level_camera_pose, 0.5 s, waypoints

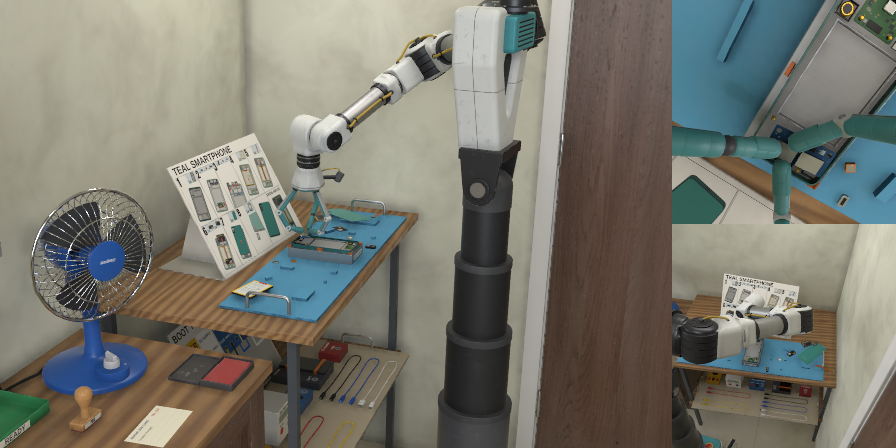R -71 770 2147, -2 100 4, -31 4 -95, 11, tips 0 -9 164, 12 4 166, -12 5 167. Base. Camera 809, 0 32 95, 100 -1 0
R482693787498600504469504405011t500500500i500500500m500500500 B500500500

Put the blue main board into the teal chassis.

R482695789498600505467504406000t500501499i492499496m509498495
